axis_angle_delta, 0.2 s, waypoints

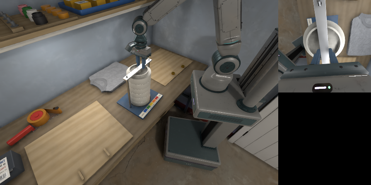R 506 39 291, 0 0 -100, 90 -43 0, 27. Base. Camera 368 668 736, 17 -67 -73, -98 -21 -3

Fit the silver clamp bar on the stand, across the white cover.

position: 0.0 0.0 0.0; gripper: 4.8
base: 0.0 0.0 0.0
